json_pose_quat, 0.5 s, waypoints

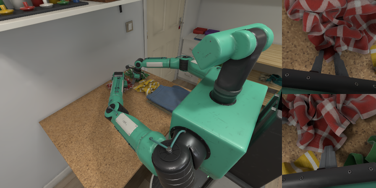R 782 -270 796, 22 26 -94, 76 -65 0, 0. L 775 -120 798, 27 -19 -94, -57 -82 1, 26. Base. Camera 22 420 1555, 52 -54 -66, -75 -67 -4
{"right": {"position": [0.782, -0.270, 0.796], "rotation": [0.073, -0.894, -0.414, -0.157], "gripper": 0.000}, "left": {"position": [0.775, -0.120, 0.798], "rotation": [0.053, 0.942, -0.292, 0.158], "gripper": 0.026}, "base": [0.000, 0.000, 0.000]}

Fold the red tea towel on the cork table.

{"right": {"position": [0.782, -0.270, 0.792], "rotation": [0.074, -0.894, -0.414, -0.158]}, "left": {"position": [0.784, -0.126, 0.794], "rotation": [0.052, 0.942, -0.292, 0.159]}}
